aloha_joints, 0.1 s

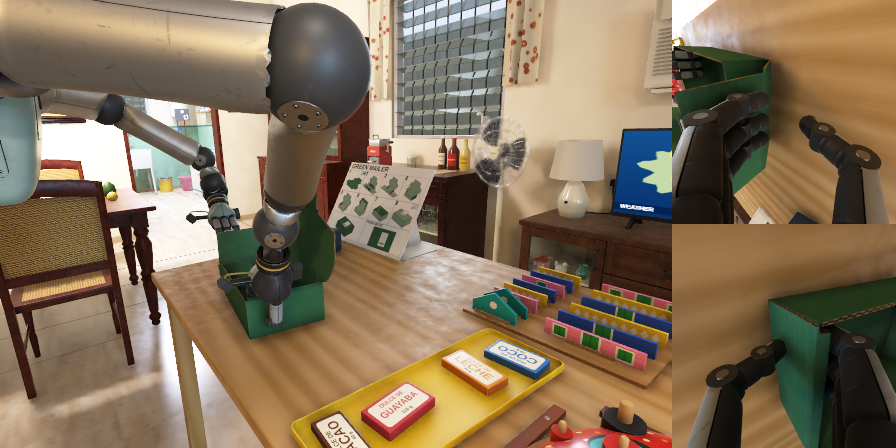R joints 81 44 -117 113 -37 -10 68, 438 -87 41, 7 43 -90, 13 89 43, 4, tips 0 -6 143, 23 16 146, 0 16 146, -23 15 145. L joints 87 58 -121 85 -39 42 25, 494 272 80, -11 -68 -73, 12 72 -69, 29, tips 0 25 145, 23 -23 146, 0 -22 147, -23 -22 147. Torso joints 775. Base. Camera 151 -751 411, 55 80 -25, 82 -58 -4
[1.516, 1.016, -2.120, 1.486, -0.676, 0.727, 0.436, 0.23, 0.000, 0.025, 0.145, 0.023, -0.023, 0.146, 0.000, -0.022, 0.147, -0.023, -0.022, 0.147, 1.421, 0.767, -2.035, 1.969, -0.639, -0.171, 1.184, 0.03, 0.000, -0.006, 0.143, 0.023, 0.016, 0.146, 0.000, 0.016, 0.146, -0.023, 0.015, 0.145, 0.775, 0.000, 0.000, 0.000]

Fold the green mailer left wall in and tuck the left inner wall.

[1.488, 1.012, -2.092, 1.519, -0.650, 0.688, 0.471, 0.18, 0.000, 0.017, 0.143, 0.023, -0.019, 0.145, 0.000, -0.018, 0.146, -0.023, -0.018, 0.146, 1.414, 0.765, -2.037, 1.963, -0.632, -0.171, 1.178, 0.00, 0.000, 0.005, 0.138, 0.023, 0.001, 0.139, 0.000, 0.003, 0.140, -0.023, 0.003, 0.140, 0.775, 0.000, 0.000, 0.000]
